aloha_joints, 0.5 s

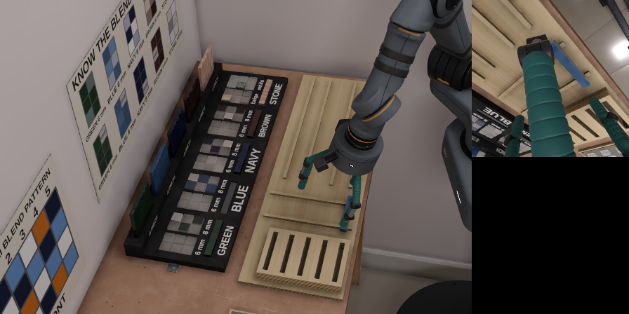R joints 66 -109 22 129 -39 30 170, 406 25 61, 25 -9 -97, -92 28 -26, 128. Torso joints 749. Base. Camera 562 1156 1309, 3 -71 -70, -100 2 -6
[1.151, -1.898, 0.376, 2.244, -0.683, 0.527, 2.971, 1.00, 0.749, 0.000, 0.000, 0.000]

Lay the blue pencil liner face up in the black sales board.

[1.180, -1.923, 0.411, 2.238, -0.700, 0.496, 3.004, 1.00, 0.749, 0.000, 0.000, 0.000]
